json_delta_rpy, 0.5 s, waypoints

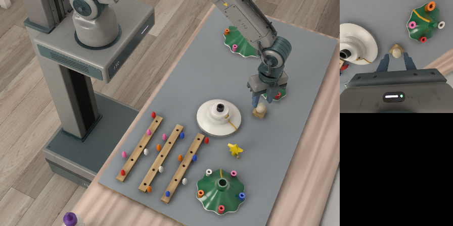R 673 6 77, 1 0 -100, 68 74 1, 41. Base. Camera 786 -859 1155, -27 52 -81, 89 46 0

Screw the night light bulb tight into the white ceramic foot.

{"arm": {"position": {"x": 0.9, "y": 0.3, "z": -31.7}}}
